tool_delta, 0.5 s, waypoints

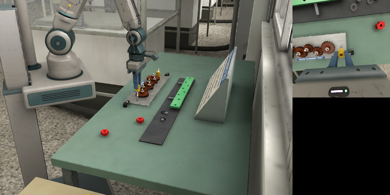R -42 537 1255, 0 100 0, -34 0 -94, 21. Base. Camera 632, 0 43 90, 100 0 0

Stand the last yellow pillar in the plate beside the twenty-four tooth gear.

R499501510500500500479
